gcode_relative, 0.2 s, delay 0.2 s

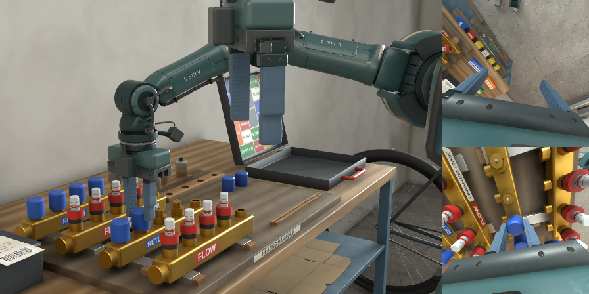R 593 -229 107, 0 0 -100, -70 72 0, 33. L 504 230 362, 0 0 -100, 0 100 0, 110. Base. Camera 660 817 480, -20 -95 -24, -98 20 0

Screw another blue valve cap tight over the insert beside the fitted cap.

T1 G91 G1 X0.0 Y0.0 Z0.0 A0.0 B0.0 C0.0 S47.6
